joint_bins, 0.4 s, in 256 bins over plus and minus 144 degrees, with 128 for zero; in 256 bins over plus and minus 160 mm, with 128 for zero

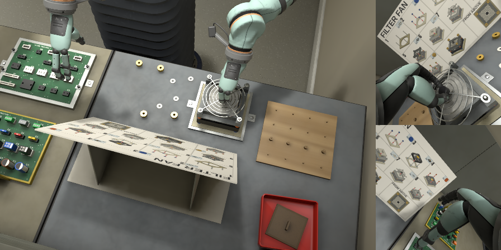R joints 122 25 -119 104 -126 59 -81, 462 15 244, 0 0 -100, 100 0 0, 81, tips 13 -10 103, 18 89 104, 3 90 105. L joints -1 65 -17 119 54 -67 59, 388 364 101, 0 0 -100, -100 0 0, 8, tips 13 -25 104, 13 -54 105, 5 -38 53. Torso joints 375. Base. Camera 841 386 933, -38 -10 -92, -25 97 0

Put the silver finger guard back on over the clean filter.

128 128 128 128 128 128 128 255 128 128 128 128 128 128 128 128 128 128 128 128 128 128 128 128 0 128 128 128 128 128 128 128 128 128 128 128 128 128
